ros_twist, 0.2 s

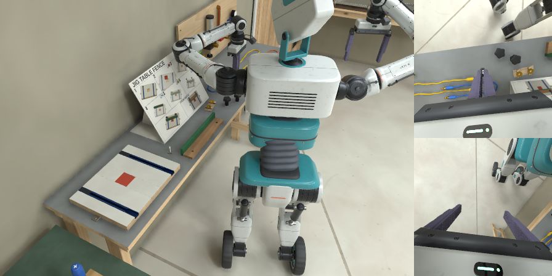R 310 -340 292, -1 0 -100, 0 100 0, 128. L 445 211 117, 0 -1 -100, -93 36 0, 6. Base. Camera -1121 201 965, 77 8 -63, 10 -99 0

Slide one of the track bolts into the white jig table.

right_twist: {linear: {x: 0.000, y: 0.000, z: 0.000}, angular: {x: 0.00, y: 0.00, z: 0.00}}
right_gripper: {position: 0.128}
left_twist: {linear: {x: -0.041, y: 0.059, z: 0.000}, angular: {x: -0.01, y: 0.00, z: -0.68}}
left_gripper: {position: 0.000}
cmd_vel: {linear: {x: 0.000, y: 0.000}, angular: {z: 0.00}}
